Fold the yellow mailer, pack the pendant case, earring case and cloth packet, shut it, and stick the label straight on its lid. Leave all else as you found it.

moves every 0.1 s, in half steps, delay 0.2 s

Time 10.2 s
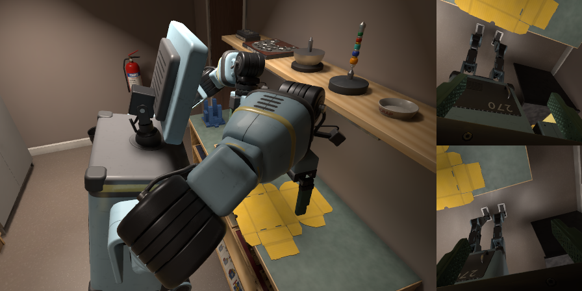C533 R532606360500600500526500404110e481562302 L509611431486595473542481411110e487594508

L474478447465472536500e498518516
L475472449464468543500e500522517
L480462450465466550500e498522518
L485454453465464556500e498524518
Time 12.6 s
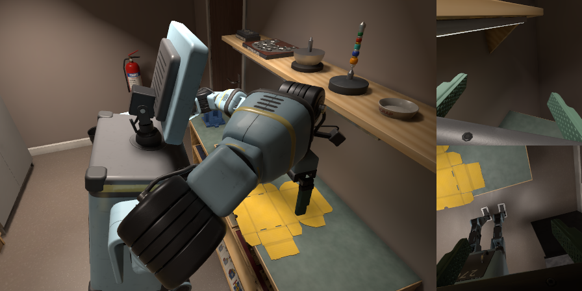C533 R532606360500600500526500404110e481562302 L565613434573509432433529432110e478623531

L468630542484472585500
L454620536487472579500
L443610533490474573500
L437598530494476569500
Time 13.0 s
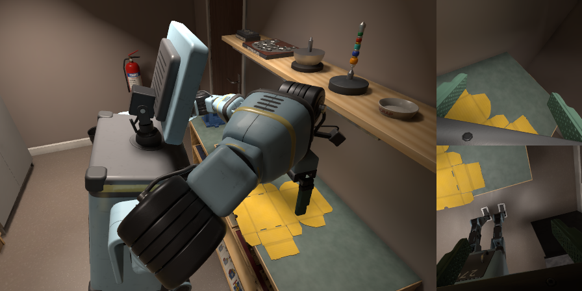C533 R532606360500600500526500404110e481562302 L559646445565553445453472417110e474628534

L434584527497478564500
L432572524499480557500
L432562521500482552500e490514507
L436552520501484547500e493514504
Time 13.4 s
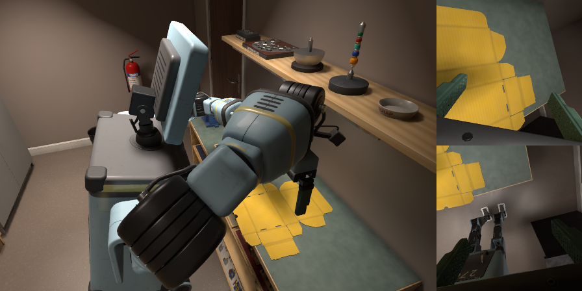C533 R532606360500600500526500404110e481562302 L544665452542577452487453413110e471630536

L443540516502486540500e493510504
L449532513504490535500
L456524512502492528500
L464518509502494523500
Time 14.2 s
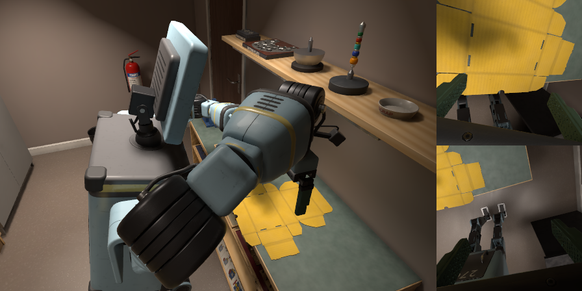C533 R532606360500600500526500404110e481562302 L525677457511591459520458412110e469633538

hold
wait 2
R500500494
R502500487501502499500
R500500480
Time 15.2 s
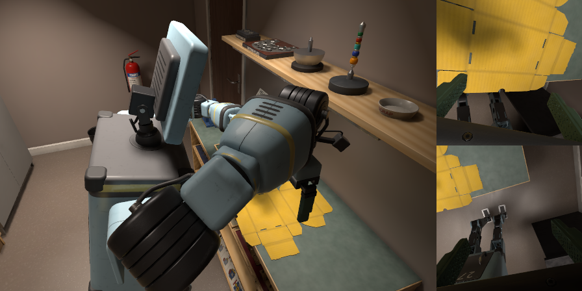C533 R532606355501600502525502403110e479564299 L525677457510591459521458412110e468633538

R500506448504504496500e472522463
R500512445504502496500e474528461 L500502500
R497518445506502497500e474534458
R495520443507502496500e471538456
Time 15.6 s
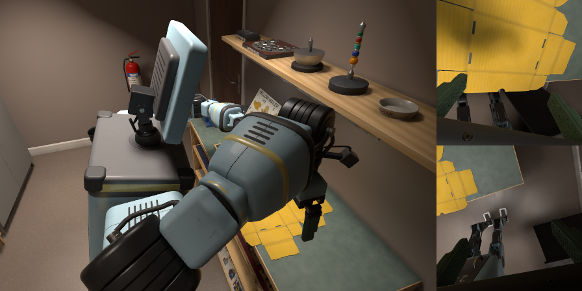C533 R532608344504600505522504403110e474568292 L525677457510591459521458412110e468633538

R495526443509500497500e474544456
R495532446509498497500e477550456
R494538453510496499500e481556457
R495544460510492499500e485560459
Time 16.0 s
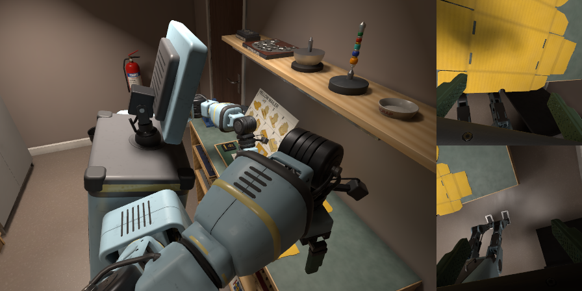C533 R531614330507599512522511403110e466580280 L525678457510591459521458412110e468633538

R496548467510490499500e491564462
R495552477510488499500e496568465
R496556487510484499500e503570469
R500556500509480497500e512570475
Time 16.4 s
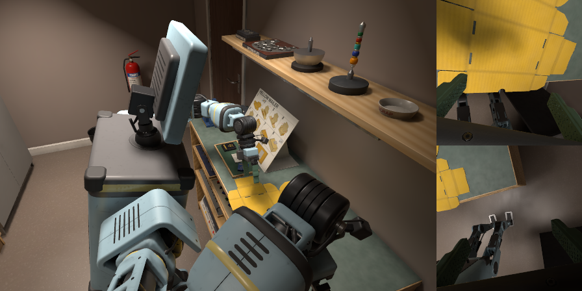C533 R530625323507597521529519406110e464594271 L525678457510591459521458412110e468633538

R503556511509476497500e522570479
R504556521509474497500e530570485
R504552530507470496500e536566491
R503550541504468496500e544560497
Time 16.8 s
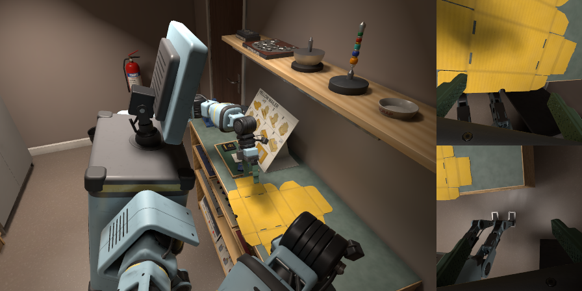C533 R530637325505595530546524415110e468610266 L525677457510591459521458412110e468633538

R503542550502466493500e554556504
R503538555502464490500e555548508
R502534559500462489500e558538514
R500528561497460489500e562532518
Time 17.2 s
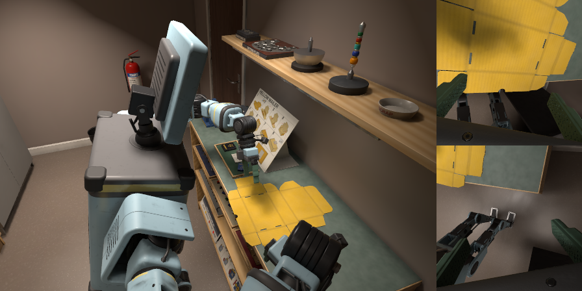C533 R531646334501595532565524428110e476620266 L525678457510591459521458412110e468633538

R499524559495460489500e563522522
R499518559493460487500e560508525
R495516558492462486500e559502529
R493514554492462486500e556498532
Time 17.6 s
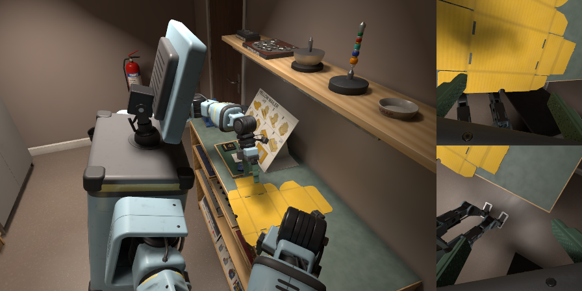C533 R530652349500596530588514454110e493627271 L525677457510591459521458412110e468633538

R492510549490464484500e549488531
R492508544488466484500e547482532
R492506538488468484500e542478532
R492506532488470487500e538478530
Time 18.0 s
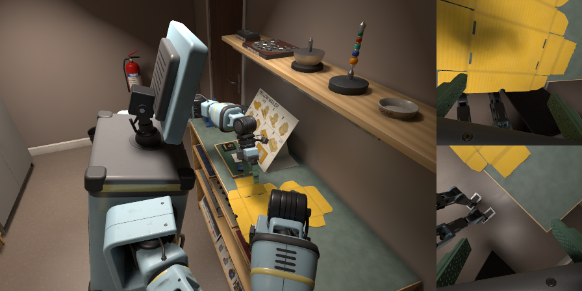C533 R529655361504597522598500480110e505625278 L525677457510591459521458412110e468633538

R494504528488472487500e533476529
R492502524488474487500e529474530
R494502520488478487500e524474524
R495502515489480488500e518474522
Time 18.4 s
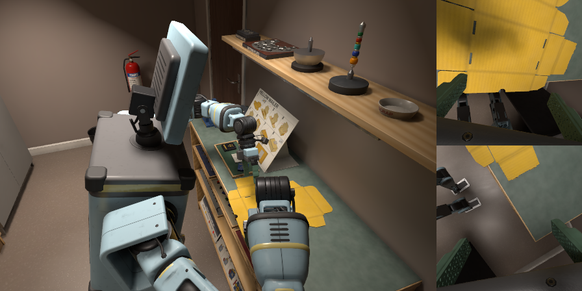C533 R527656367511598514599489503110e512620285 L525677457510591459521458412110e468633538

R497502511489482488500e515476519
R497502508490486490500e512478519
R498502507492490494500e510482513
R499500504494490494500
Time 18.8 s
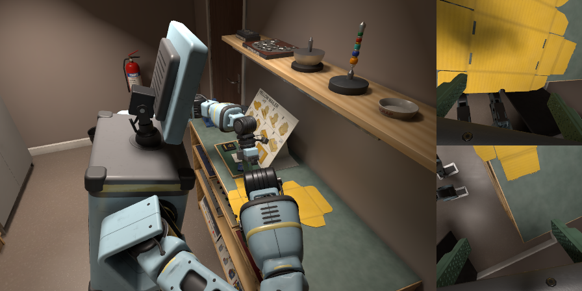C533 R526657370518598507597481517110e516615289 L525678457510591459521458412110e468633538

R500500503496494496500
hold
R500500500499498499500
hold
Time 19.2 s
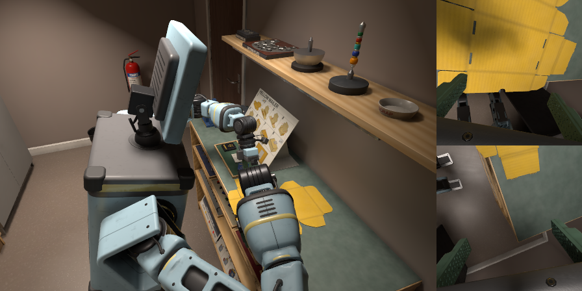C533 R526656371520598505595479522110e517613291 L525678457510591459521458412110e468633538

hold
hold
R495524521500500500460 L511528495497500500460
R492552544501500499500e535504542 L526556489494502500460
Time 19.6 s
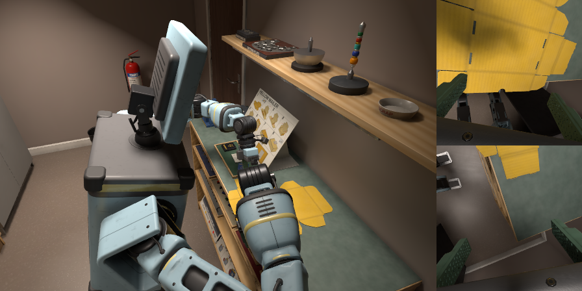C533 R526656371521598505595479523110e517613291 L525678457510591459521458412110e468633538

R489576563e551514565 L533574488494502500460
R486588575501500496500e561524583 L534576486494500497460
R484594579501500496500e560534597 L534578484494500497460
R482594579501500496500 L533578485493500498460
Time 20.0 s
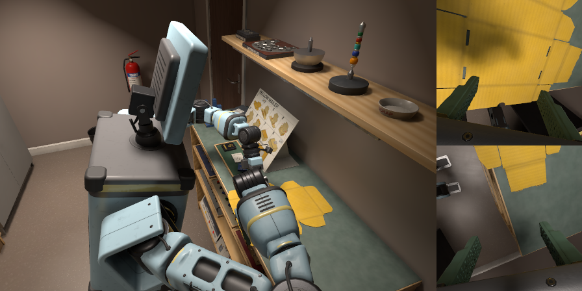C533 R523672383522597505595477523070e528616305 L531692454510589455520454414066e472641535

R482596579501500496500 L526568489496500499460
R484592576501500496500 L516554493497500497463
R486576563501500496500 L506540497
R489556546503500497500 L501530501
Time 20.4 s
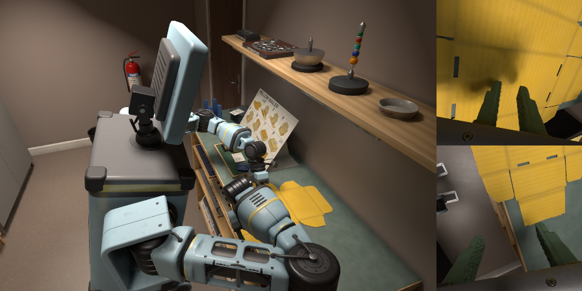C533 R519693401525597506594475523070e538627328 L537707451511587451519450415008e475650530

R495530524 L500520500
R501510507
hold
hold
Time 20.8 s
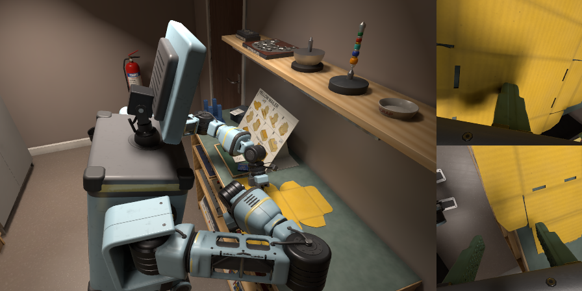C533 R517701407526596507594473523070e539633336 L537709451512586451519449416000e474651530

hold
hold
hold
R506498500
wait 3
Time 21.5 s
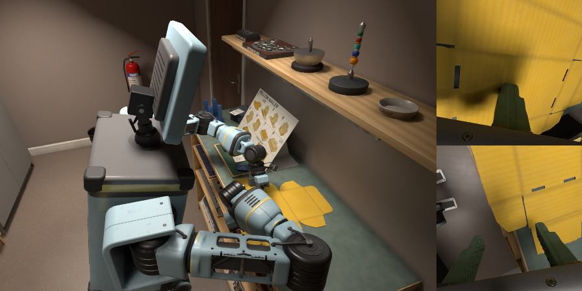C533 R518700407526596507593473523070e539633336 L537709451512586451519449416000e474651530

L500514489
L502510476
L504510460
L505510453
L504512452
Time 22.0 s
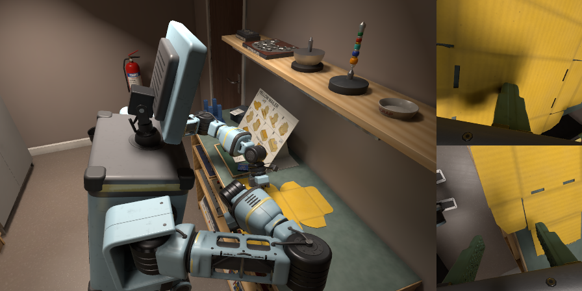C533 R518700407526596507594473523070e539633336 L538709450512587451519450416000e475651529

L504512452
L505512453e526504469
L507512452e526502469
L505512453
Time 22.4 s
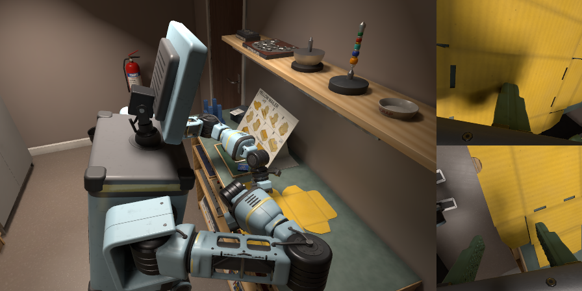C533 R518700407526596507594473523070e539633336 L539708440512587452519450416000e482652523

L504514458
L502512473
L500514486
hold
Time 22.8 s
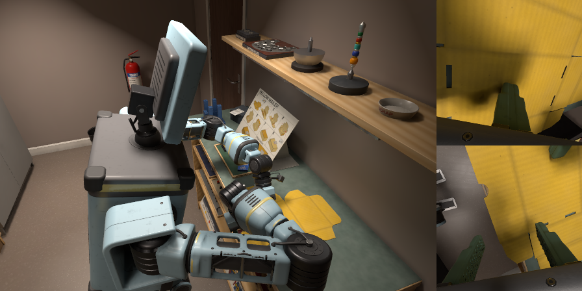C533 R518700407526596507594473523070e539633335 L540708432512587452519450416000e486652518

hold
R508526503502496493500 L499516496
R515550507503494483500 L499518496
R520554509506494480500 L497522497
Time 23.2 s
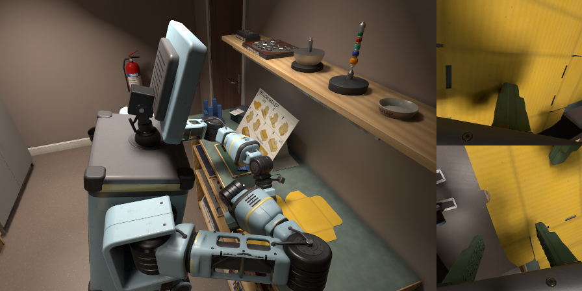C533 R519702407528596508593471524070e539634336 L541709431512587451519450416000e486652518

R524542508506496480500e500524511 L497526497
R523526503505498485500e500510508 L497528497
R518508505503500489500 L497530497
R515486505500500497500
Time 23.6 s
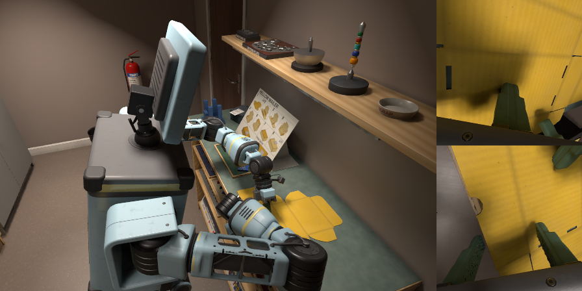C533 R522712409541590512587457526070e539639338 L541709431512586451519449416000e485653518

R514468503498500507500
R521458505498500510500
R530460508498500510500
R537466509498502507500
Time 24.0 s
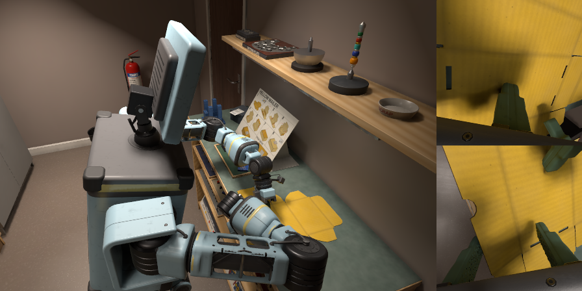C533 R524707409539591512588459526071e539637338 L541709431513586451519449416000e485653518

R542470512500502506500
R546480514498500507500
R548488512498500510500
R546496511498502516500
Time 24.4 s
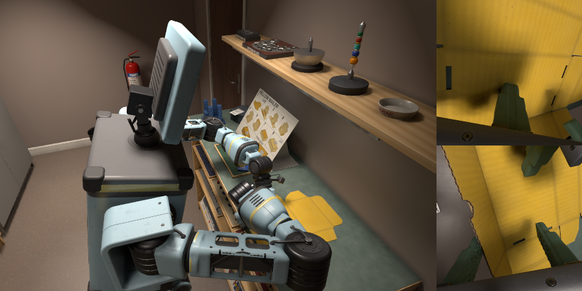C533 R531700412532594509590467527071e539631335 L541709431513586451519449416000e485653518

R545504512495500518500
R545512512494500520500
R542518512494500520500e503504514
R538522511495500518500e501506516
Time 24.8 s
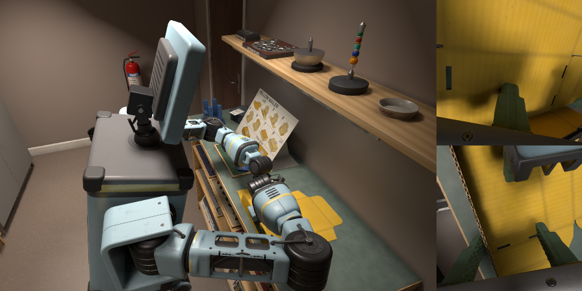C533 R539701414521598506594478528071e539630335 L541709431513586451519449416000e485653518

R531520509497500514500
R521512505498500507500
R517506503501502501500
L496532499
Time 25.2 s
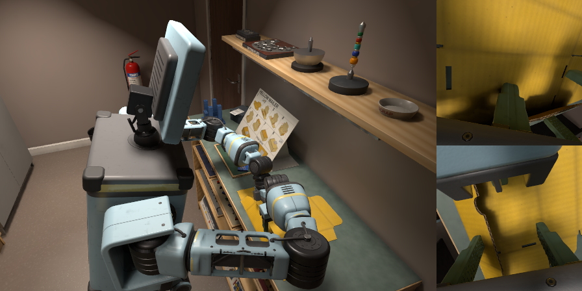C533 R544705415507600502596493529072e539632338 L541709431513586451519449416000e485653518

R514504503
hold
hold
R504492501
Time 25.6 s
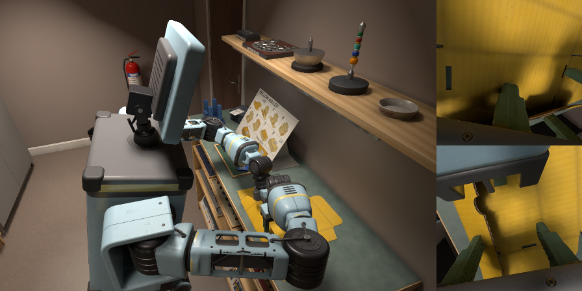C533 R544705415506600502596494528071e539633339 L541709431513586451519449416000e485653518

R492476497502500493500
R486462494501500496500
R483456494
R493460496500500503500
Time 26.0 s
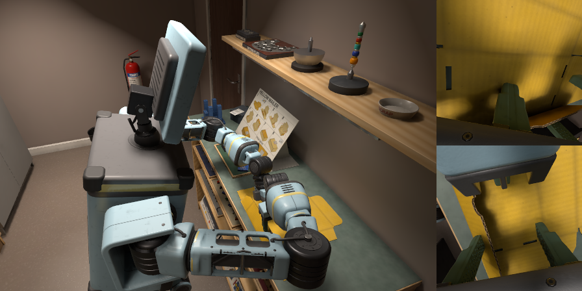C533 R542700415508600503596491528070e539630337 L541709431513586450519449416000e485653518

R504466499498500507500 L496530499
R518476499498502507500 L499518499
R528490501500502506500 L499502499
R548498501499504504500 L496488496500500500500
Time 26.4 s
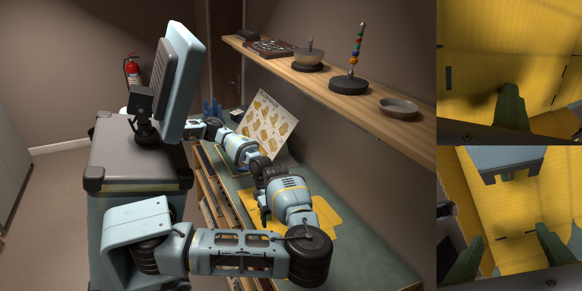C533 R541693414505600502596494528070e539627336 L541709431513586450519449416000e485653518

R566504500499506504500e501498513 L493478493497498494500
R586510503500506506500e501502521 L488478484492492480500
R607514502500508506500e502512534 L478488474486486469500
R613514502498508507500e503518547 L476500476486488471500
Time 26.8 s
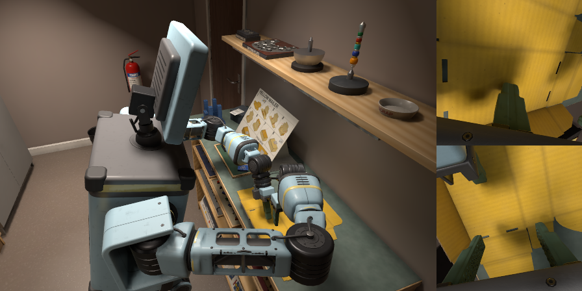C533 R554693414502600501597498524070e539627337 L540705430516585450518447417000e485652519

R607514502498508507500e502518557 L485510484490494481500
R598514503499508504500e499516562 L492516491493496490500
R585512502500506503500e496514568 L496520496
R574514501500504503500 L499524499
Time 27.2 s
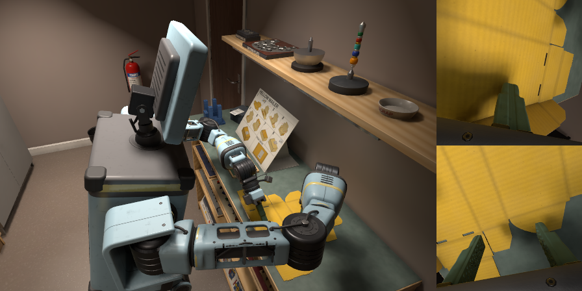C533 R580695415496600500598504518070e540630351 L536706425536575445514437423000e478658523

R558518502500504500500 L500524500
R540532504499504501500 L499530501
R524546502 L499530501e501506496
R511554500
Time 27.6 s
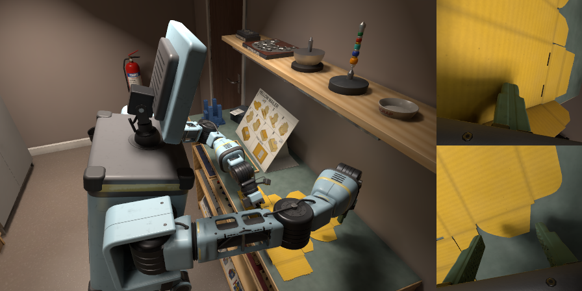C533 R592698415494600500599506515070e538633363 L536708425537574444513436424000e477659523

R507552499
R504544501
R501534501
R501528501
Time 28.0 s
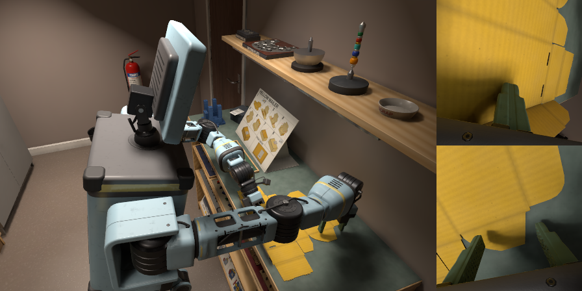C533 R594708415494600499599506514070e535639372 L536708425537573443513435425000e477659523

R503516500 L499528501506500503500
hold
hold
R490508496 L499532501
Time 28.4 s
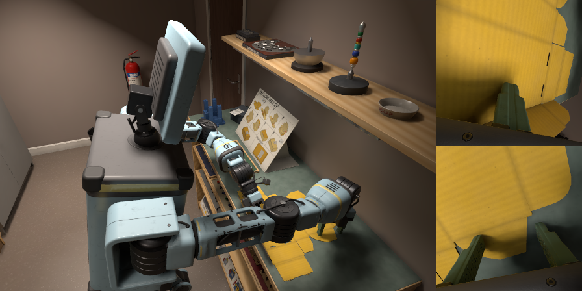C533 R594712415495600499599505514069e534642374 L536708425538573443512435425000e477659523

R480506491 L499536501
R476506492
R479506495 L500538503
hold
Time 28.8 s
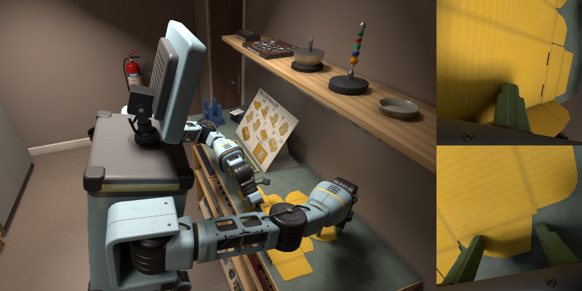C533 R591712414496600499599504515071e537641365 L536708425538573443512435425000e477659524

R489504500
R489496500503500509500
R489488500508500511500
R489480503520498515500
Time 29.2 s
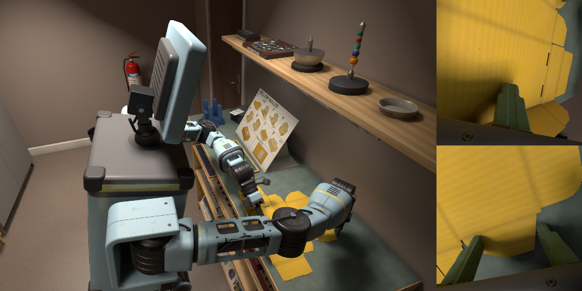C533 R591712414496600500599504514072e537641363 L536708425537573442512435425000e477659524

R490478504529500516500e508496456
R489478503534502518500e507502452
R487478504535502519500e502510453
R487476504536506518500e500514450
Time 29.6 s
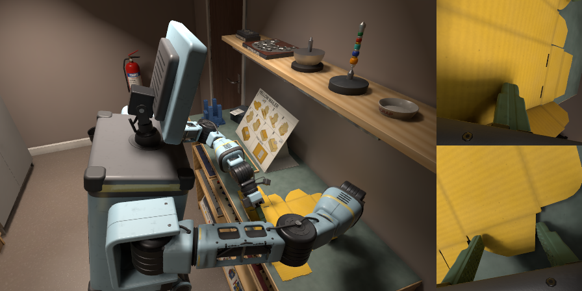C533 R590707413487597520599510513072e539641354 L536708425537573442512435425000e477660524

R483476505536510518500e498518446
R481474507534516518500
R479474507531520515500
R476474507525524512500
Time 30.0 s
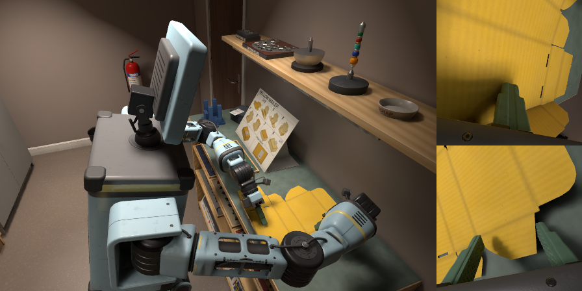C533 R589702414481587546598517507072e538644342 L536708425537573443512435425000e477659524

R474474508518524510500
R469474505513514510500
R465476501
R462486495497488506500
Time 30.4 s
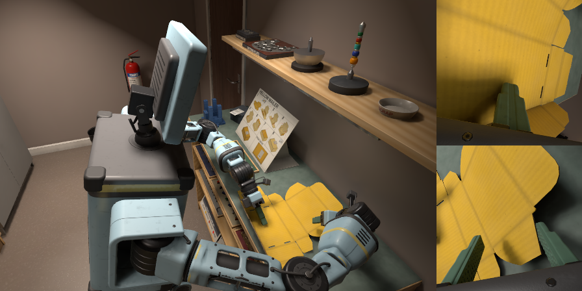C533 R586696414487578561598521493072e536646330 L536708425537573443512435425000e477659524

R461492491490478501500
R456504489497474500500e499494490
R453514492508472503500
R460526496517472506500
